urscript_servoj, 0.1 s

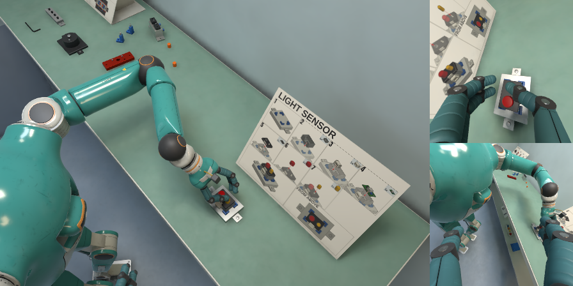R joints 46 70 32 121 144 -97 36, 298 -229 258, -15 85 -51, 85 37 37, 126, tips 0 -75 146, 12 74 147, -12 74 147. L joints 105 60 -69 118 -125 72 -52, 581 64 77, 63 -22 -75, -64 -69 -33, 15, tips 0 15 144, 12 -17 146, -12 -17 146. Torso joints 395. Base. Camera 517 -367 956, 3 57 -82, 100 -5 0
servoj([0.7969, 1.2144, 0.5641, 2.1079, 2.5058, -1.6944, 0.6279]) # right
rq_move(0) # right
set_thumb([0.000, -0.075, 0.146]) # right
set_index([0.012, 0.074, 0.147]) # right
set_middle([-0.012, 0.074, 0.147]) # right
servoj([1.8272, 1.0518, -1.2124, 2.0526, -2.1841, 1.2522, -0.9082]) # left
rq_move(224) # left
set_thumb([0.000, 0.015, 0.144]) # left
set_index([0.012, -0.017, 0.146]) # left
set_middle([-0.012, -0.017, 0.146]) # left
set_torso([0.395])
set_base([0.000, 0.000, 0.0000])

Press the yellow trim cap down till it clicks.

servoj([0.8001, 1.2160, 0.5604, 2.1063, 2.5054, -1.6933, 0.6274]) # right
servoj([1.8209, 1.0489, -1.2201, 2.0471, -2.1896, 1.2525, -0.9098]) # left
rq_move(215) # left
set_thumb([0.000, 0.020, 0.146]) # left
set_base([0.000, 0.000, 0.0002])
